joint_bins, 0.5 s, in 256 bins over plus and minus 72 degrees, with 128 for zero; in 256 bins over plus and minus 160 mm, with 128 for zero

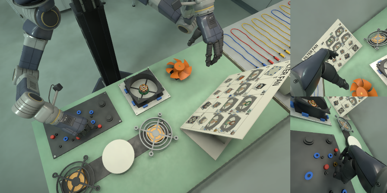R joints 69 48 -63 95 69 -83 -35, 481 -283 22, 0 0 -100, 70 71 0, 12, tips 17 28 107, 17 66 108, 7 43 74, -10 41 66, -21 40 59. L joints 34 71 -32 98 42 -115 23, 526 243 241, 0 0 -100, -100 0 0, 96, tips 15 12 123, 21 -106 124, 4 -106 125, -13 -107 122, -28 -104 102. Torso joints 550. Base. Camera 785 -153 680, -40 24 -88, 51 86 0

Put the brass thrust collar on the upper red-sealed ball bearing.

129 123 125 126 125 131 124 13 129 132 128 129 124 128 128 128 128 128 128 128 128 128 128 128 128 128 128 128 128 128 255 128 128 128 128 128 128 128 128 128 128 128 128 128 128 128 128 128 128 128
